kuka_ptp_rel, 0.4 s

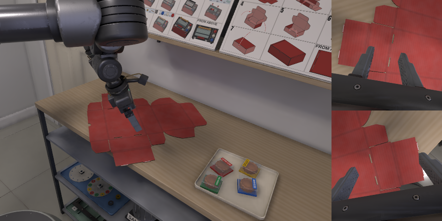R joints 98 17 -117 110 -64 -26 13, 548 -131 943, 41 1 -91, -18 -98 -9, 110. L joints 100 34 -125 115 -42 -30 -27, 562 205 942, 48 -16 -86, -17 -98 9, 45. Torso joints 794. Base. Camera 304 -820 1417, 40 76 -52, 90 -43 7

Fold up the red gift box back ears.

R: PTP_REL {A1 -0.16, A2 0.07, A3 -0.03, A4 -0.62, A5 0.22, A6 0.26, A7 -0.69}
L: PTP_REL {A1 -0.26, A2 -0.06, A3 0.10, A4 -0.84, A5 0.34, A6 0.56, A7 -0.58}
SET_base({forward 9.4, left 0.1, turn_left 1.81})
